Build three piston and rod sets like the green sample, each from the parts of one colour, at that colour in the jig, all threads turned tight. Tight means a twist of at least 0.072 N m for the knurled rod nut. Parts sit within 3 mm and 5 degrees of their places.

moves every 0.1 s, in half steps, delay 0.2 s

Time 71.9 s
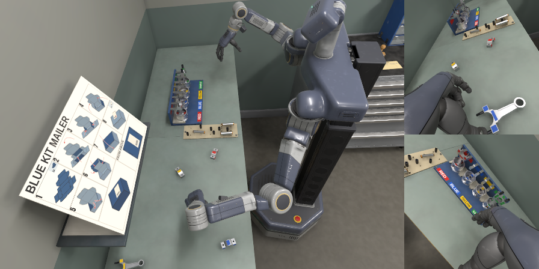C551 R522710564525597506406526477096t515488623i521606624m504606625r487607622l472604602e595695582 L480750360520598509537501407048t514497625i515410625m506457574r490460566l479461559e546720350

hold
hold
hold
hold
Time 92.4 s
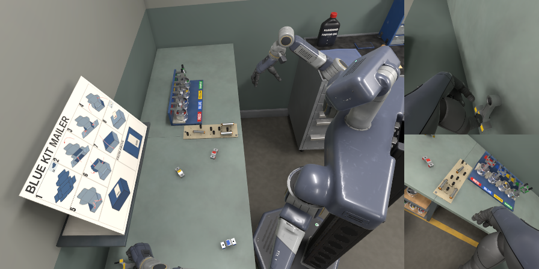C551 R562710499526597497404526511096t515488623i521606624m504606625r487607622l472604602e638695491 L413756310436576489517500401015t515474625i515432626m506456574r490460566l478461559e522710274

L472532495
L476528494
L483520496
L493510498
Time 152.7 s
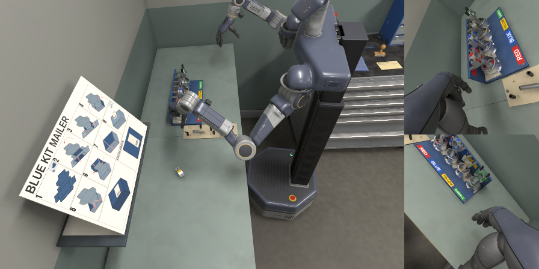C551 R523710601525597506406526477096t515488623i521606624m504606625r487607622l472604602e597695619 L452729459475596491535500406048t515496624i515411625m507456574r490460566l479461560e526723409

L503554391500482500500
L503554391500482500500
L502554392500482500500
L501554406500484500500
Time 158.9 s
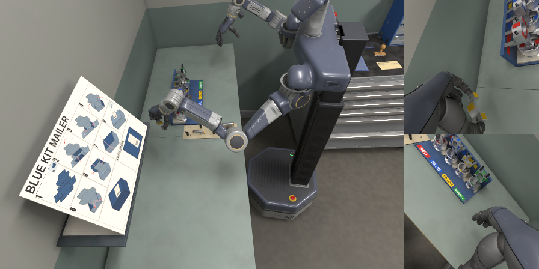C551 R523710601525597506406526477096t515488623i521606624m504606625r487607622l472604602e597695619 L430723453480597484563500422035t515488624i515420626m507455563r490457556l478459551e516712413

B499502489
B497505476
B495508464
B494511453
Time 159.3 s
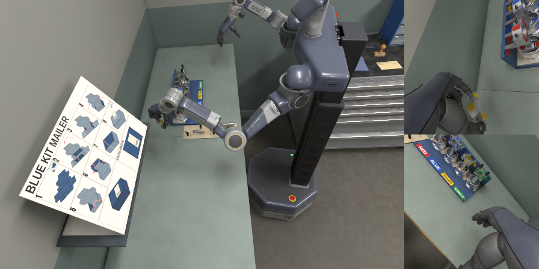C551 R525710602525597505406526480096t515488623i521606624m504606625r487607622l472604602e599695619 L429723457479597485561500421035t516488625i515420626m507455563r490457556l478459551e515712414

B493513444
B492515436
B492516430
B492516426
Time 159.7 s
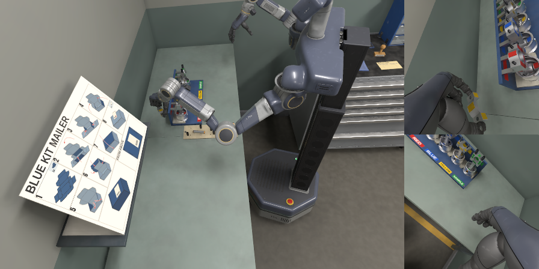C551 R545710608526597502404526494096t515488623i521606624m504606625r487607622l472604602e618695614 L428723479477597488548500412035t516488625i515420626m507455563r490457556l478459551e507712423

B492517424
B491517424
B492517427
B492515432
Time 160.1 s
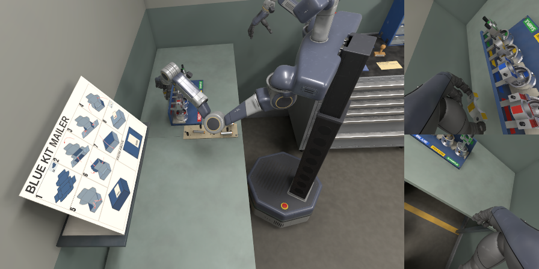C551 R575710611526597496405526516096t515488623i521606624m504606625r487607622l472604602e647695600 L432723512475597493527500404035t516488625i515420626m507455563r490457556l478459551e496712439

B493514438
B494512447
B495510457
B496507468
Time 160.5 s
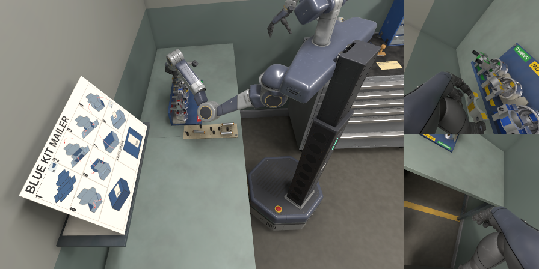C551 R602710607524597491410526535096t515488623i521606624m504606625r487607622l472604602e671695582 L442723539474597499507500400035t516488625i515420626m507455563r490457556l478459551e490712456

B497504479
hold
hold
hold
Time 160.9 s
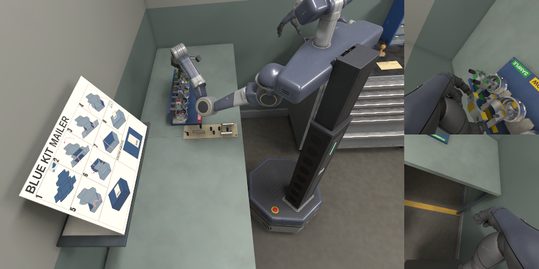C551 R613710604523597489413526543096t515488623i521606624m504606625r487607622l472604602e681695571 L448723551474597501498500400035t516488625i515420626m507455563r490457556l478459551e488712465

hold
hold
Lt500485498
hold
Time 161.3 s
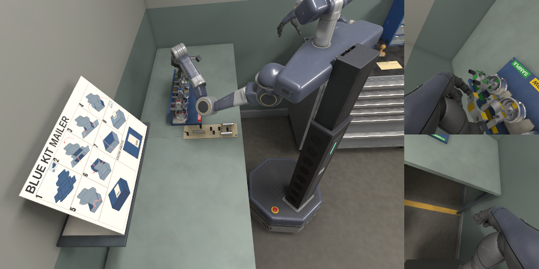C551 R613710605523597488413526542096t515488623i521606624m504606625r487607622l472604602e682695571 L448723551474597501498500400035t516488625i515420626m507455563r490457556l478459551e488712465

hold
L504508502500502500500
L507518502498502501500
L506522500498502501500
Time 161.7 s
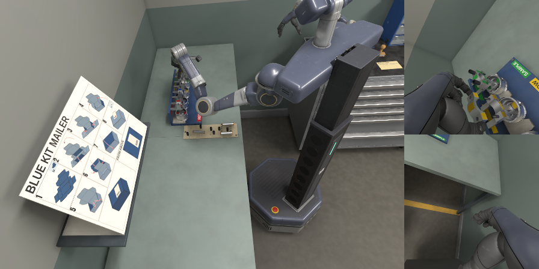C551 R613710605523597489413526543096t515488623i521606624m504606625r487607622l472604602e682695571 L448723550474597501498500400035t515488624i515420626m507455563r490457556l478459551e488712465

L503520500
L502512499
hold
hold
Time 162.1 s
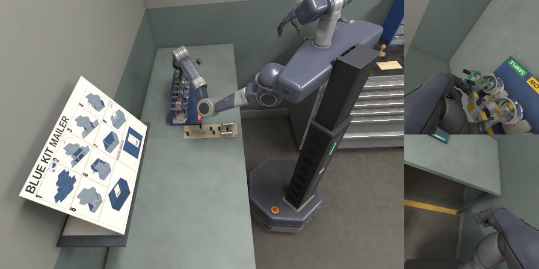C551 R613710605523597489413526543096t515488623i521606624m504606625r487607622l472604602e682695571 L449728551474596500497499400035t515488624i515420626m507455563r490457556l478459551e489714465

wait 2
L500502497
L500506497502498499500
L500508497
L500510497
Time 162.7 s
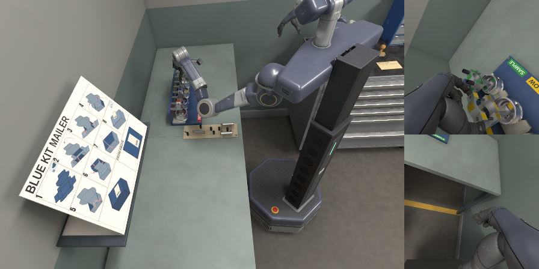C551 R613710605523597489413526543096t515488623i521606624m504606625r487607622l472604602e682695571 L449729551474596500497500400035t515488624i515420626m507455563r490457556l478459551e489715465

L500510497501500502500
L500510497
L502510499
L502510499
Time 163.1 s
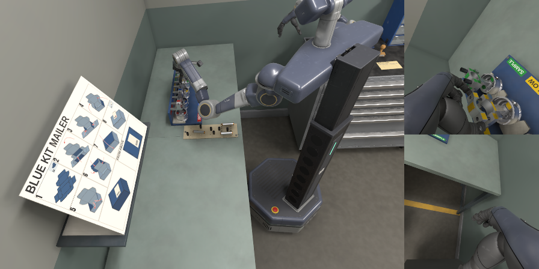C551 R613710605523597489413526543096t515488623i521606624m504606625r487607622l472604602e682695571 L449731551474597501498501400035t515488624i515420626m507455563r490457556l478459551e490716464

L502510499
L500510497
L502512496
L500516497
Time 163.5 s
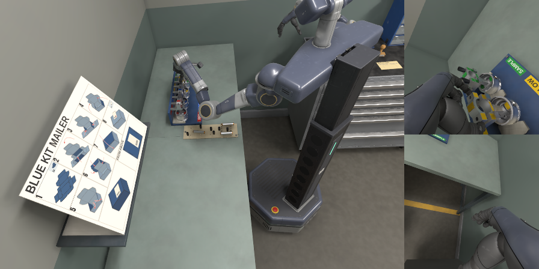C551 R613710605523597489413526543096t515488623i521606624m504606625r487607622l472604602e682695571 L449733551474596501498501400035t515488624i515420625m507455563r490457556l478459551e491718464

L500510500
L502504499
hold
hold
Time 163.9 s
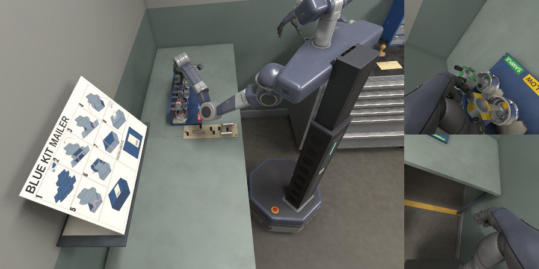C551 R613710605523597489413526543096t515488623i521606624m504606625r487607622l472604602e682695571 L449736551474596501498500400035t515488624i515420626m507455563r490457556l478459551e492719463

hold
Lt501488499i501512499
Lt500495500i500505500
Lt500501500i500499500
Lt500502500i500498500
Lt500503500i500497500
Lt500504500i500496500
Lt500507500i500493500m500501505r500502503l501502502
Lt500505500m500502507r500502506l501502506
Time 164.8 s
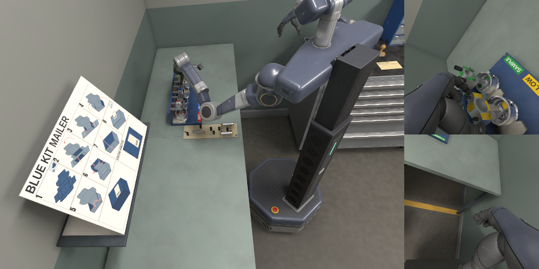C551 R613710605523597489413526543096t515488623i521606624m504606625r487607622l472604602e682695571 L449736551474596501498501400039t515490624i515417626m507455563r490457556l478459551e492719463

Li500497500m500501509r500502506
Lr500500503l500501503
Lm500499504r500500502l500500502
Lm500500502r500500502l500500502
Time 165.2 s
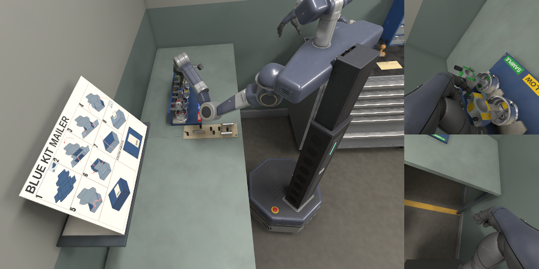C551 R613710605523597489413526543096t515488623i521606624m504606625r487607622l472604602e682695571 L449736551474596501498501400047t515496624i515411626m507457571r490460562l479461556e492719463

Lm500500502
Lr500500502l501500502
Lr500500502
hold
L505484496
L509468498
L511460498
